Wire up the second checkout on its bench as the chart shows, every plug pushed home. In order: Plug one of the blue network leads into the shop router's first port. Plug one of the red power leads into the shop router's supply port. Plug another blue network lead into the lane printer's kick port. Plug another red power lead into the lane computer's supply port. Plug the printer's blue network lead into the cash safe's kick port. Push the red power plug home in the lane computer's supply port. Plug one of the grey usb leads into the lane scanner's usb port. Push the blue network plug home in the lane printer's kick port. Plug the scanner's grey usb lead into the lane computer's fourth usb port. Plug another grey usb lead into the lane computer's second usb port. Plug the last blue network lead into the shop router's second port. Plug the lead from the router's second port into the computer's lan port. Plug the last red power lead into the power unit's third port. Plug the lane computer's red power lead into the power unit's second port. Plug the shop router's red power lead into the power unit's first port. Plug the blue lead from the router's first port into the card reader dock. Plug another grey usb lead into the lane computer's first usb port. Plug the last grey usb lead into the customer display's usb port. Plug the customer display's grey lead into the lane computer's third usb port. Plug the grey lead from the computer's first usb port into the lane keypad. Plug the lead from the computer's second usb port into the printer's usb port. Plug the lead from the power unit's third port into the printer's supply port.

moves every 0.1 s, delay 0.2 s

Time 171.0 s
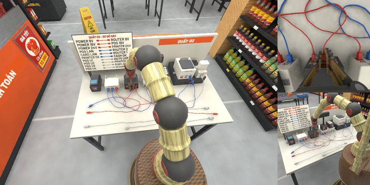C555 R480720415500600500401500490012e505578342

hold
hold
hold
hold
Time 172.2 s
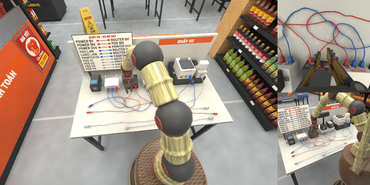C555 R472711403500600501403500475026e501567333

R442499468500471500500
R444499468500471501500
R444499468499471501500
R443500469499471501500
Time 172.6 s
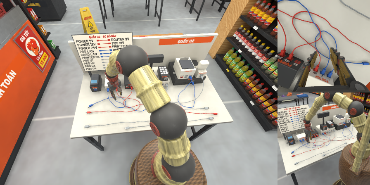C555 R448711389501600501423501437050e489567326

R443500469500471501500
R443500469500471501500
R445499469499472501500
R448499471499473501500
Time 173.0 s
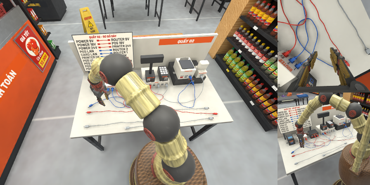C555 R423712376501600501457501410050e476570319

R456502475500477501500
R466506480500482501500
R479509488500490501500
R490509494500496501500
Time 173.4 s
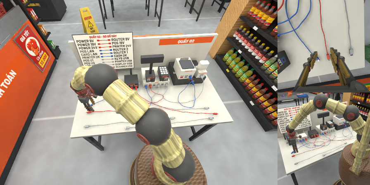C555 R401712364501600500495501400050e465576313

R498505498
hold
R502498500
hold
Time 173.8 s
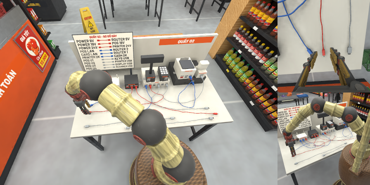C555 R394717360501600500505500400050e461580312

hold
hold
hold
hold
hold
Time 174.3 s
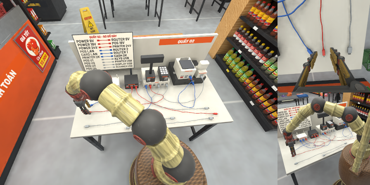C555 R394717361500600500505500400050e461580312

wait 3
R502504499500499500476
R503511499500497500500
R503517500500496500500
R502518501500497500500
R502515500
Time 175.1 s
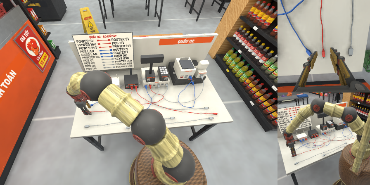C555 R395720361500600500508500400050e460582313

R502511499
R501504499
hold
hold
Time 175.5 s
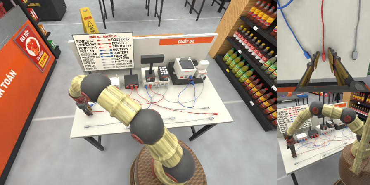C555 R395726361500600500509500400028e458586314

R502501500500500500490
R502501500500500500490e495502503
R502501500501500500490e496504503
Re497505502
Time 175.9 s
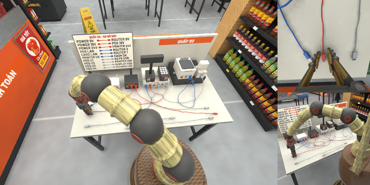C555 R394726361500600500510500400026e458586315

hold
R502501500500500500475
hold
hold
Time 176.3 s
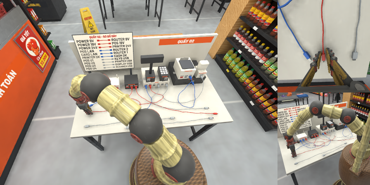C555 R395727361500600500510500400016e457586315

hold
hold
hold
hold
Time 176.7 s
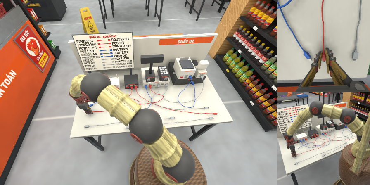C555 R395727361500600500510500400013e458586315

hold
hold
hold
hold
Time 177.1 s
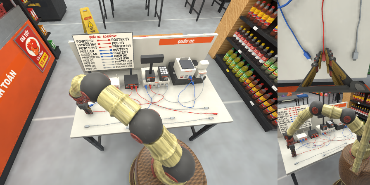C555 R395727361500600500510500400012e458586315

R502492499
R502482499500501500500
R504467502500506501500
R509457506500512500500
R520454517500520500500
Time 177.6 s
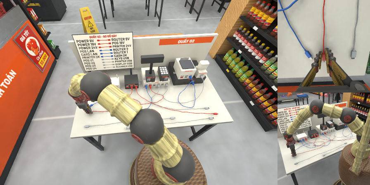C555 R395722361500600500508500400012e459584314

R533458527500526500500
R542464532499528500500
R548471532499528499500
R553480530500528499500
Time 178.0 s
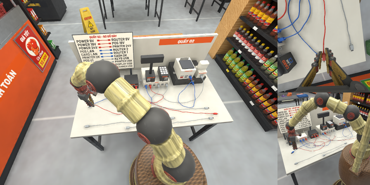C555 R405705370499600501477500403012e468572314

R556488527500528499500
R559494525500528499500
R560498525500528499500
R560503524500528499500
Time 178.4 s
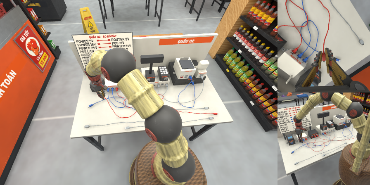C555 R427698382499600500439499421012e481564318

R559507524501528499500
R556515524501528499500
R553522523500527500500
R544529523500525500500
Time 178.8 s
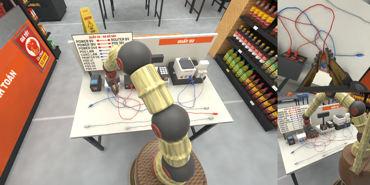C555 R452700393500600500412500453012e493561323

R535531522501522499500
R522528520501515499500
R512522517501507500500
R504515513501502500500
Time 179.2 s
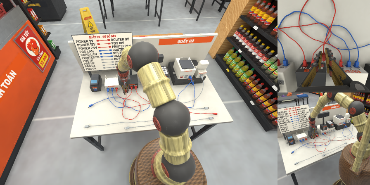C555 R469713402500600499401500487012e499568333

R502510508
R501504504
hold
hold
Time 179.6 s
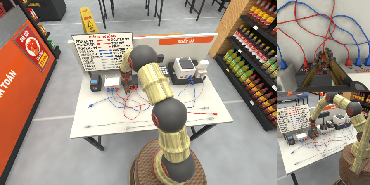C555 R471720407500600500400500490012e500575338

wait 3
R500498499
R500498499
hold
hold
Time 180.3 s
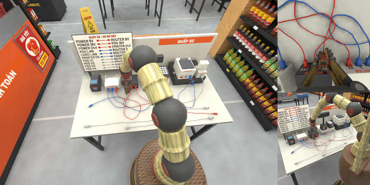C555 R471720407500600500400500490012e500575339

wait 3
R500501506
R499503511
R499502511
R500499508
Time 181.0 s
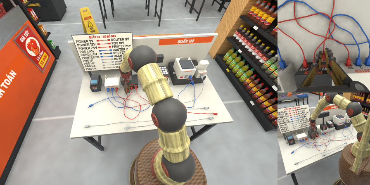C555 R471720409500600500400500490012e500576340

R501497505
R501497505
R500498507
R500498509
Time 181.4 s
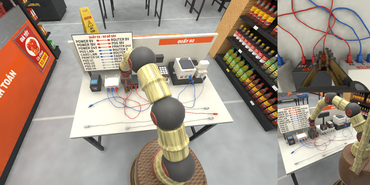C555 R470721412500600500400500490012e500578341

R500498511
R500498512
R499498512
hold
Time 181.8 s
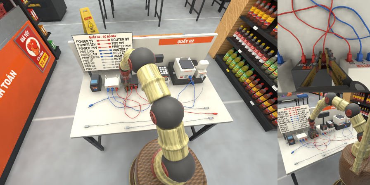C555 R470721415500600499400500490012e499580344

R500498504
R501498501
R501498499
R501498498
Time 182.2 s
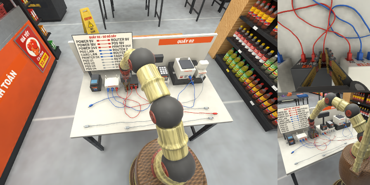C555 R470721416500600499401500490012e499581345

hold
hold
hold
hold
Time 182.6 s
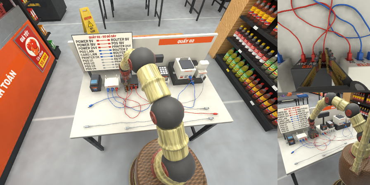C555 R470721415500600500400500490012e499580343

R502497497
hold
hold
R502497498500500500510
hold
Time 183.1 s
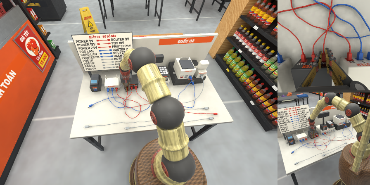C555 R470721414500600500400500490012e500579342

hold
R501497498
hold
hold
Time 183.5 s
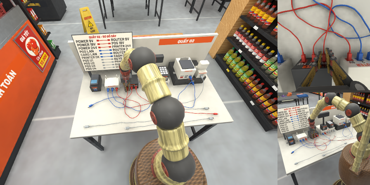C555 R470721414500600500400500490018e500579342

hold
hold
hold
hold
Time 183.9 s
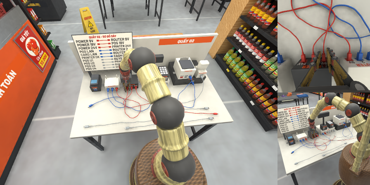C555 R470721414500600500400500490022e499580342

hold
R502499500
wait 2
R501498500
hold
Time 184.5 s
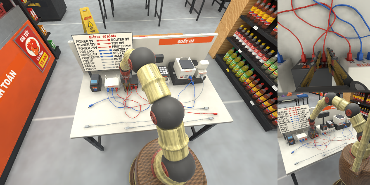C555 R470721414500600500400500490022e499580342

hold
R501493494
R501486488500500500528
R497480480500497500500
R492478475500492500500
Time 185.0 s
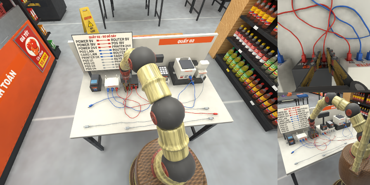C555 R470719413500600500400500490022e500579341

R482481475500483500500
R474487479500476500500
R468495482499473500500
R465498486499472500500
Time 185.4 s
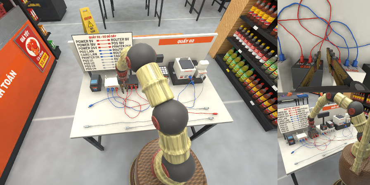C555 R464712404500600501404500472022e498570335

R465499487500472500500
R465498486500473500500
R466498485500473500500
R465498486500472500500
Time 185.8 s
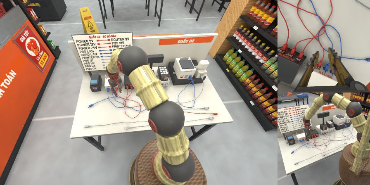C555 R449711397500600501423501436040e491571331

R465499487500472501500
R465499487500473501500
R466499486500473500500
R465499486500473500500
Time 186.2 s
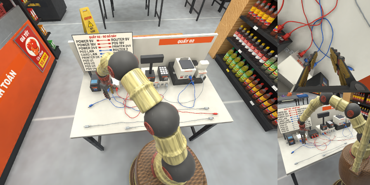C555 R434711392500600501456501410050e483573328

R465498487500472501500
R466499486499472501500
R466498486500473501500
R465499486500473501500
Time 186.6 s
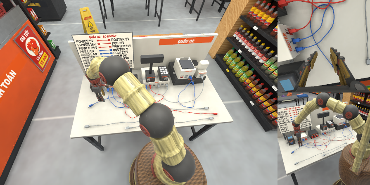C555 R418712387500600501496501400050e475576325

R466499487500474500500
R469500488500476500500
R474503489500479501500
R480505492500483501500
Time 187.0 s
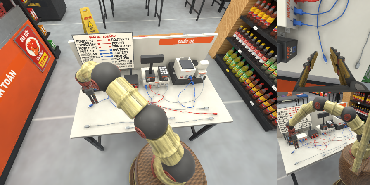C555 R403712381501600500535500407050e467581322

R488507495500490501500
R494507497
R499505497
hold
